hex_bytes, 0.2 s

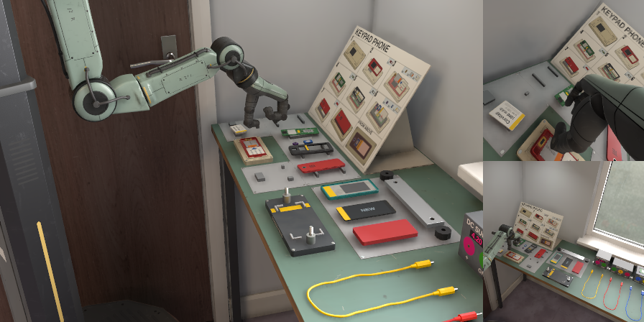R 45 618 1434, -2 100 1, 90 1 44, 24, tips 22 26 129, 22 87 130, 8 52 89, -13 48 80. Camera 667, -2 45 89, 100 4 0

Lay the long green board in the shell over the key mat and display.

7EB8AA7FF7FF7DF652C8D800800800800800800800800800800800800
